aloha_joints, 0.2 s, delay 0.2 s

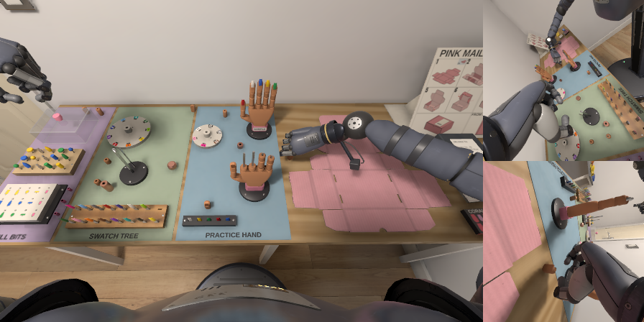R joints 56 55 -76 95 110 -42 -106, 540 -167 41, 53 22 -82, -38 92 0, 15, tips 17 25 106, 17 68 108, 7 43 74, -10 41 66, -21 39 59. L joints 84 77 -59 87 124 -101 -64, 440 409 323, 0 0 -100, -9 100 0, 14, tips 17 -26 106, 17 -68 108, 7 -44 74, -10 -40 66, -21 -39 60. Torso joints 692. Base. Head 0 56. Camera 121 0 590, 56 0 -83, 0 -100 0
[1.461, 1.339, -1.035, 1.524, 2.158, -1.761, -1.117, 0.15, 0.017, -0.026, 0.106, 0.017, -0.068, 0.108, 0.007, -0.044, 0.074, -0.010, -0.040, 0.066, -0.021, -0.039, 0.060, 0.985, 0.952, -1.327, 1.658, 1.921, -0.737, -1.851, 0.16, 0.017, 0.025, 0.106, 0.017, 0.068, 0.108, 0.007, 0.043, 0.074, -0.010, 0.041, 0.066, -0.021, 0.039, 0.059, 0.692, 0.000, 0.000, 0.000, -0.002, 0.978]

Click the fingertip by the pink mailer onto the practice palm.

[1.461, 1.339, -1.035, 1.523, 2.158, -1.761, -1.117, 0.15, 0.017, -0.027, 0.106, 0.017, -0.068, 0.108, 0.007, -0.044, 0.074, -0.010, -0.040, 0.066, -0.021, -0.039, 0.060, 0.981, 0.951, -1.325, 1.654, 1.924, -0.736, -1.858, 0.16, 0.017, 0.026, 0.106, 0.017, 0.068, 0.108, 0.007, 0.044, 0.073, -0.010, 0.041, 0.066, -0.021, 0.039, 0.060, 0.692, 0.000, 0.000, 0.000, -0.002, 0.978]
